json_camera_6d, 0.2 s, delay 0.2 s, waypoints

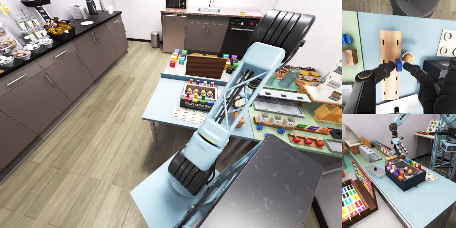R 506 -52 945, -14 71 69, -96 -26 7, 20, tips 0 -22 176, 30 124 157, 0 21 178, -30 121 160. Camera 1583, 0 -64 -77
{"arm": {"position": [0.506, -0.052, 0.945], "rotation": [-0.227, 0.656, -0.720, -0.964, -0.255, 0.071], "gripper": 0.020, "thumb": [0.000, -0.022, 0.176], "index": [0.030, 0.124, 0.157], "middle": [0.000, 0.021, 0.178], "ring": [-0.030, 0.121, 0.160]}}

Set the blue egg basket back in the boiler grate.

{"arm": {"position": [0.506, -0.050, 0.947], "rotation": [-0.226, 0.656, -0.720, -0.965, -0.254, 0.071], "gripper": 0.020, "thumb": [0.000, -0.023, 0.176], "index": [0.030, 0.124, 0.157], "middle": [0.000, 0.021, 0.178], "ring": [-0.030, 0.123, 0.158]}}
